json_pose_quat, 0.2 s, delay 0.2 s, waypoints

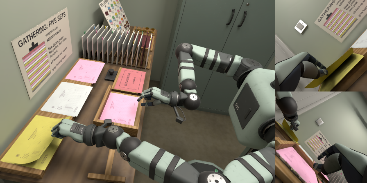R 523 8 88, 77 1 -64, 64 1 77, 6, tips 12 26 104, 13 53 105, 5 37 63, -8 34 55. L 776 230 80, 71 0 -70, -70 -1 -71, 0, tips 12 -33 105, 14 -44 106, 5 -37 58, -8 -35 51. Base. Camera 513 591 610, 4 -78 -63, -98 -14 11
{"right": {"position": [0.523, 0.008, 0.088], "rotation": [0.300, 0.637, 0.643, 0.302], "gripper": 0.006, "thumb": [0.012, 0.026, 0.104], "index": [0.013, 0.053, 0.105], "middle": [0.005, 0.037, 0.063], "ring": [-0.008, 0.034, 0.055]}, "left": {"position": [0.776, 0.230, 0.080], "rotation": [0.271, -0.657, 0.648, -0.273], "gripper": 0.000, "thumb": [0.012, -0.033, 0.105], "index": [0.014, -0.044, 0.106], "middle": [0.005, -0.037, 0.058], "ring": [-0.008, -0.035, 0.051]}, "base": [0.000, 0.000, 0.000]}

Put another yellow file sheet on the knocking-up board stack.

{"right": {"position": [0.529, -0.001, 0.094], "rotation": [0.296, 0.639, 0.645, 0.298], "gripper": 0.009, "thumb": [0.012, 0.023, 0.104], "index": [0.013, 0.056, 0.105], "ring": [-0.008, 0.034, 0.056]}, "left": {"position": [0.772, 0.230, 0.092], "rotation": [0.270, -0.658, 0.649, -0.272], "thumb": [0.013, -0.041, 0.103], "index": [0.015, -0.037, 0.103]}}
